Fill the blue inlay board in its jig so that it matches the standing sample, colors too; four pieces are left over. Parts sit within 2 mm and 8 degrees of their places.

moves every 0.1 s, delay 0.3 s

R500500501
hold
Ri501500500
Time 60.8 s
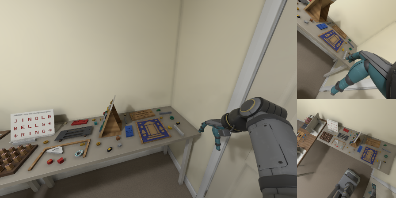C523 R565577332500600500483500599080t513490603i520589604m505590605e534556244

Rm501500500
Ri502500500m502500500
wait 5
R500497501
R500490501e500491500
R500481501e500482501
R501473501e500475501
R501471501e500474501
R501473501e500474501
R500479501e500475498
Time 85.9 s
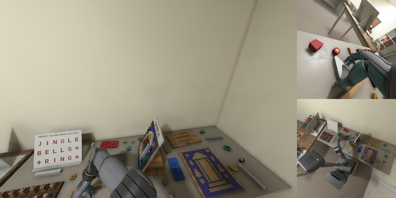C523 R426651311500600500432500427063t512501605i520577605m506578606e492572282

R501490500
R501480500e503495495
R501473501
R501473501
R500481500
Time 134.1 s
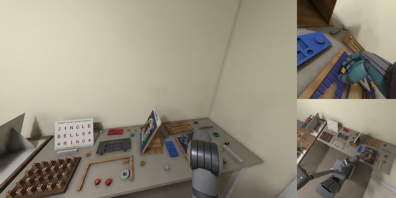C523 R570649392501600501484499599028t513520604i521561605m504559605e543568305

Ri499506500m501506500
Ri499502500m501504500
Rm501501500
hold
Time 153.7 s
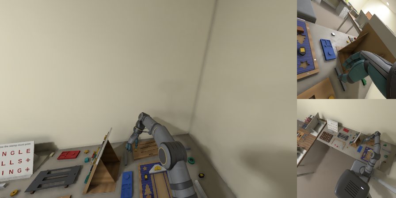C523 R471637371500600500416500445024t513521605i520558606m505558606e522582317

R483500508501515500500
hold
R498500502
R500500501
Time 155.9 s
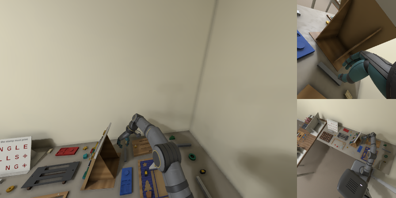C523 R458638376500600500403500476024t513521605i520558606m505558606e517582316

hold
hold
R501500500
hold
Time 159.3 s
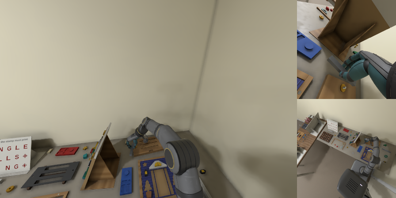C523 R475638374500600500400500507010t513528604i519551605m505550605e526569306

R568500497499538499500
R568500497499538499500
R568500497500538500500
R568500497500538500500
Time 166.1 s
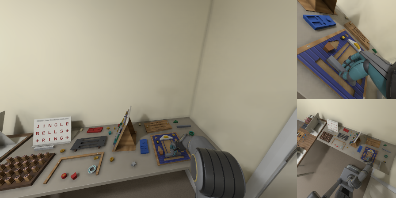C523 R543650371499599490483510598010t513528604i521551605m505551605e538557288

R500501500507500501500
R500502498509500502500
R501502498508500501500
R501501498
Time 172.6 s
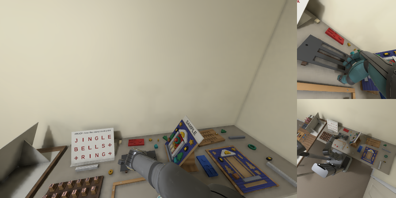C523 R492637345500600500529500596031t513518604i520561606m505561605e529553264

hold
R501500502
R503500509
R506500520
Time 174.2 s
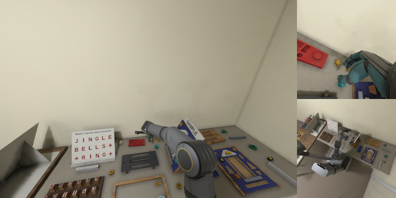C523 R505638395500600500529500596031t513518604i520561606m505561605e535566304

R504515518
hold
hold
R501499500500500500500
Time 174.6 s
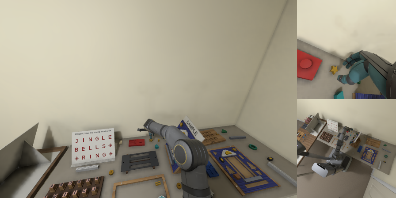C523 R507643404500600500529500596031t513518604i520561606m505561605e535572311

hold
hold
R496508502e500505505
R492515503500501500500e497510509
R492521503
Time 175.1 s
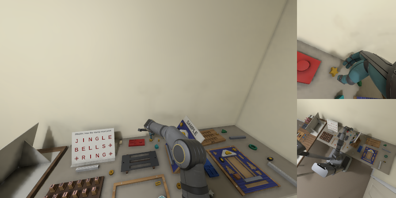C523 R507643405500600500529500596031t513518604i520561606m505561605e535573312

R496521502
R499518501
R501514500t500503500i500496500m500497500
R501508500t500508500i500491500m500492500
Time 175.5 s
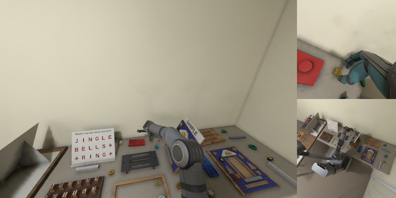C523 R505647406500600500530500596031t513518604i520561606m505561605e534575314

R501504500t500512500i500488500m500488500
Rt500503500i500498500m500499500
Rt501508498i499495498m500496498
R500500500t501514495i499494497m500495497
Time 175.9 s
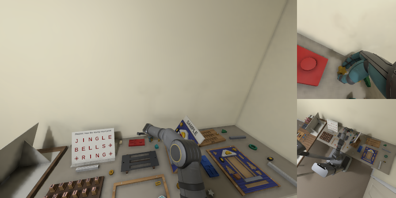C523 R505653406500600500530500596022t513522604i520556606m505557605e533577315

Rt502518494i498491497m500492497
Rt501515494
Rt502515494i498491497m500493497
Rt501515495i499490497
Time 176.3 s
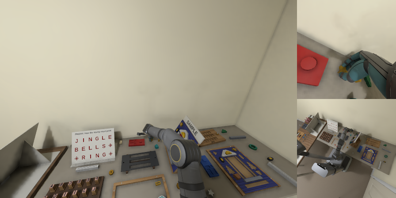C523 R505653406500600500530500596012t513527604i520552605m505553604e533577315

Rt501514495m500492497
hold
hold
Re491497497
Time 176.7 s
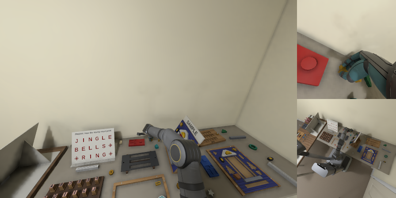C523 R505653406500600500530500596011t513529603i520552605m505553604e533577315

Re481494494
R500500500e473493492
Re472494492
Re473497492
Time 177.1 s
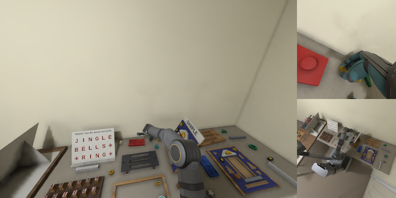C523 R505653406500600500529500596011t513529603i521552605m506552604e531576314

Re474499492
Re474501492
Re474502493
Re475503493
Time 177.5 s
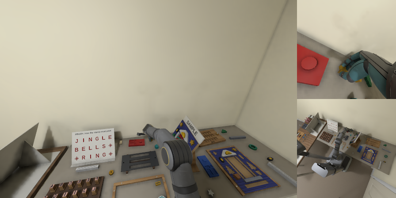C523 R505654406500600500530500596011t513529603i521552605m506552604e521575312

Rt503515495e476504494
Re476506494
Re477507494
Re477509494
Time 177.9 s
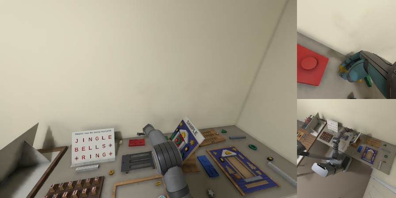C523 R505653406500600500529500596011t513529603i521552605m506552604e515575310

R501497500e479509494
R500486500e486503493
R501473499
R503463492500499500500
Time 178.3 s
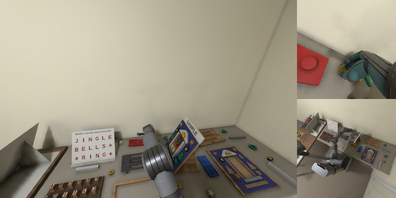C523 R505654406500600500530500596011t514528604i521552605m506552604e507578308

R506460484500498500500
R508464477500497499500
R509470473500496499500
R510474471500496499500
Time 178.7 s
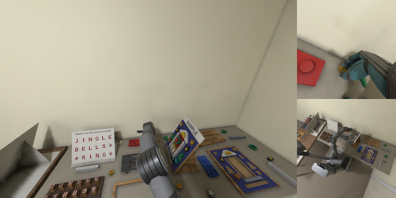C523 R506645405500600500529500596011t514528604i521552605m506552604e505574302

R511473468500496500500
R515463454500494499500
R520452439501491499500
R523451432500490499500
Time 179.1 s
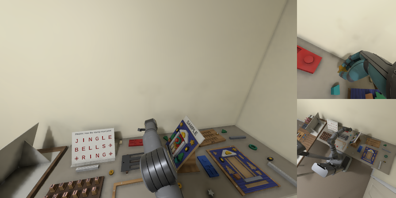C523 R509634395501600501525499597011t514528604i521552605m506552604e510565292

R524456434499490500500e605483445
R525459437499491500500e606502451
R529453433500491499500e598519447
R533456428501491498500e584532442
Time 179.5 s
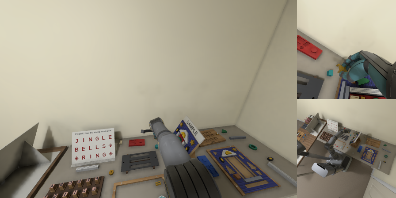C523 R515618376501600503514497599011t514528604i521552605m506552604e535553272

R537471426501491498500e571543440
R540487428501491498500e559552440
R544496431501491498500e551562443
R551499437501490498500e544572449
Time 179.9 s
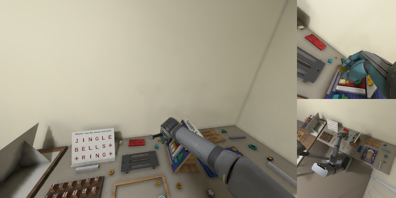C523 R524604352501600504503496600011t514528604i521552605m506552604e566562252

R560499446501488498500e536578457
R569500462501486498500e523570466
R575500482501487498500
R577500504501490499500e506525493
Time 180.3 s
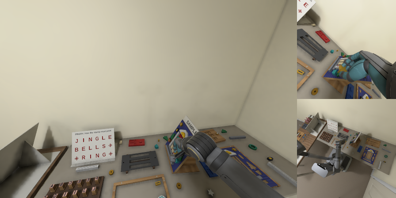C523 R540602329502600507491493599011t514528604i521552605m506552604e583586234

R576499523501494499500e500496502
R572500538502497498500e494471510
R568500547502500498500e494459521
R560505549502502498500e501468529
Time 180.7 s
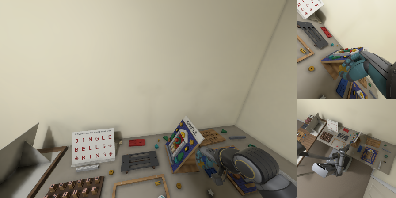C523 R565602323502599510476491597011t514528604i521552605m506552604e586599230

R549512544502503498500
R538519537
R532523532502503498500
R533527536
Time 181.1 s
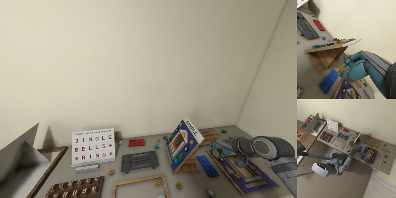C523 R587604339502599512475489596011t514528604i521552605m506552604e587589238

R541535547502504498500
R547543555502504499500e519517548
R546549556502505499500t500515495m499494498e517520550
R540549548502504498500e511516544
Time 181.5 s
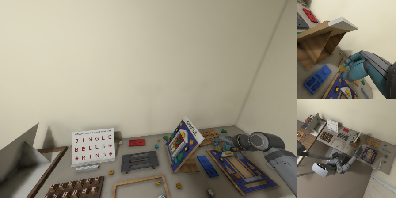C523 R599612351503599513477488596011t514528604i521552605m506552604e591590249

R531546537502504498500e505509535
R523540526e502506524
R515535517e502507516
R509531509e501504509
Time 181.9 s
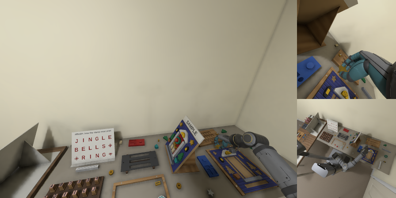C523 R612627367504599514480487597011t513528604i521552605m505552605e595595261

R505528504e500501504
R502523501e501502501
R501516501500501499500e501503500
R500510501
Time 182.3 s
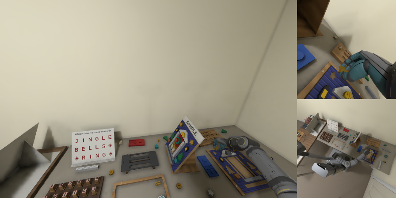C523 R618642374505599515482486597011t513528604i521552605m505552605e596598269

hold
hold
R500500500t503515495m500493497
hold
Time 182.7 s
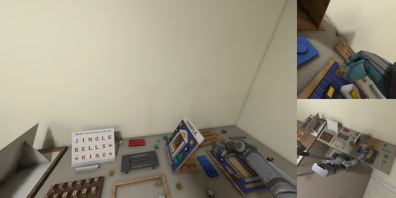C523 R618648375506599515483486597011t513528604i521551605m505552605e597599269

hold
R499502501501501500500
R499504502501501499500
R499506501501501499500
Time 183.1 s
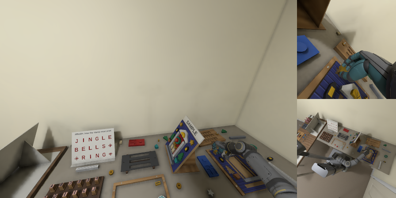C523 R618648375506599515483486597010t513528604i521552605m505552605e597599269

R500506501
R499504499
R499502498
R499501499496500502500
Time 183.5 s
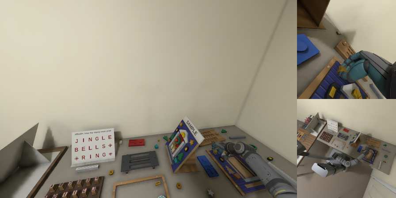C523 R618649375507598516484485598010t513528604i521552605m505551605e597599269

R500501501492500504500
R501502503490500505500
R501502504490500505500
hold
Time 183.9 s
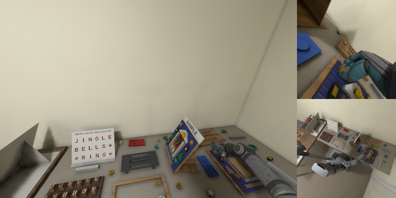C523 R618650374506599514484487598010t513528604i521552605m505552605e597599270

hold
R500500501
hold
hold
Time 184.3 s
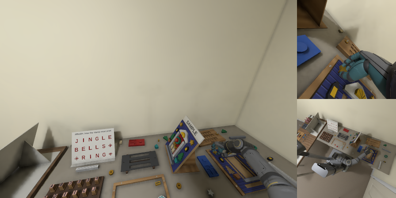C523 R618651375501600504484496599010t513528604i521552605m505551605e596600275

Rt501512496i498493498m500496498
Rt500504499i499497499m500498499
Rt500499500i500501500m500501500
Rt500499500i500501500m500501500
Rt500498500i500502500m500502500
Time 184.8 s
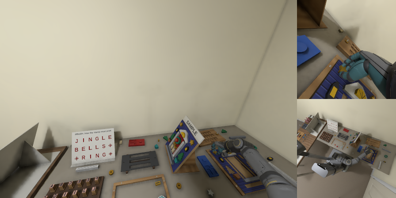C523 R618651375501600504484496599011t513528604i520552605m505552605e596600275

Rt500498500i500502500m500502500
Rt500493500i500506500m500506500
Rt500491500i500507500m500507500
Rt500491500
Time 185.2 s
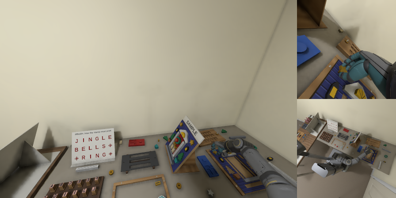C523 R618651375501600504484496599015t513526604i521554605m505554605e596600275

Rt500492500i499502500m501502500
hold
hold
R500498500
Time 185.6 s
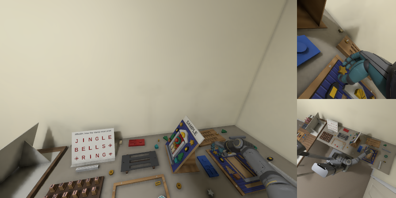C523 R619651375501600504484496599030t513518604i520561605m505560605e596600275

R499488500t500499501
R499476500t500496500i500505500m500505500
R499465501498500500500t500493500i500510500m500510500
R500463501496500501500t500494500
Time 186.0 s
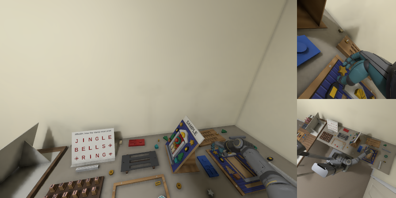C523 R618650375501600504484496599033t513515604i520560605m506560605e596599275

R500472501496500501500
hold
hold
R500499501
